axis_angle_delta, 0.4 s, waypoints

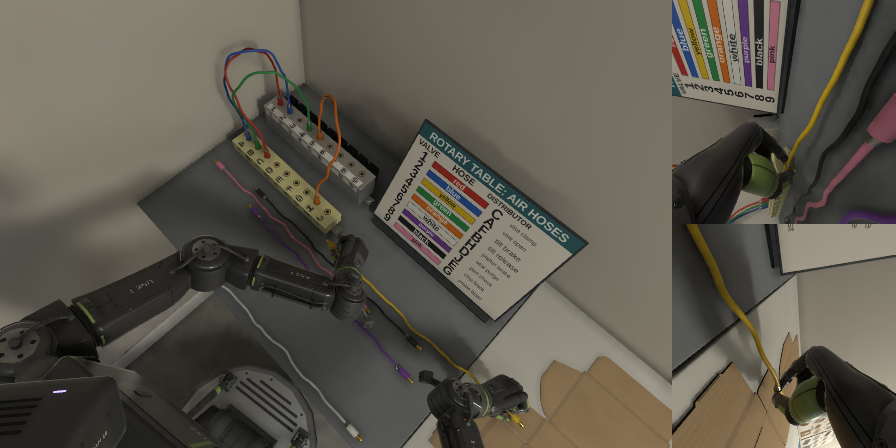R 470 -526 40, -13 -71 -69, 98 -19 0, 1, tips 17 36 123, 17 58 124, 7 45 63, -10 43 56, -22 42 51. L 567 -7 39, 14 72 -68, -98 19 0, 1, tips 15 -36 124, 16 -59 125, 7 -44 64, -9 -41 57, -21 -41 52. Base. Camera 241 -212 1034, 35 23 -91, 57 -82 1

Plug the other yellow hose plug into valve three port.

right position: 1.0 5.4 6.1; rotation: 0.94 -0.22 0.27 7.5; gripper: 0.0; thumb: 0.4 3.2 -1.6; index: 0.6 -3.1 -1.8; middle: 0.0 0.0 0.1; ring: 0.0 0.0 0.0; little: 0.0 0.0 0.0
left position: -0.6 5.5 5.9; rotation: -0.94 0.23 0.26 7.9; gripper: 0.0; thumb: 0.3 -2.4 -1.0; index: 0.4 2.5 -1.1; middle: 0.0 -0.1 -0.1; ring: -0.1 -0.2 -0.2; little: 0.0 -0.1 -0.1
base: 0.0 0.0 0.0
